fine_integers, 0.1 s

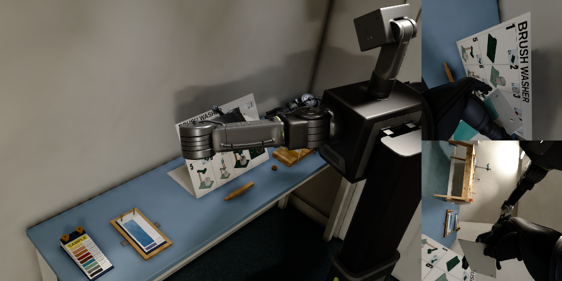R 418 95 283, 44 78 -45, -67 62 40, 0, tips 13 34 105, 20 44 106, 5 45 105, -8 36 47, -18 35 43. L 487 193 279, 75 -65 -13, -6 -26 96, 81, tips 13 10 103, 20 -89 104, 6 -90 105, -8 -34 56, -18 -33 50. Base. Camera -639 964 1157, 69 -43 -58, -48 -88 8
41794,9531,28261,-6245,20828,9236,0,1276,3401,10496,2009,4371,10602,474,4546,10481,-845,3611,4711,-1834,3502,4295,48696,19263,27858,16811,5358,8041,8060,1288,1043,10313,1971,-8907,10432,555,-8962,10529,-816,-3358,5559,-1811,-3288,5016,0,0,0

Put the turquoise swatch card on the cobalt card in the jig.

41764,9535,28274,-6247,20823,9238,0,1476,4801,9996,1921,4046,10458,474,4064,10243,-853,3631,4697,-1803,3505,4302,49128,18727,27941,17749,5872,7902,8060,1290,1016,10378,1967,-8924,10436,550,-8976,10528,-851,-3368,5584,-1719,-3291,5004,0,3,1
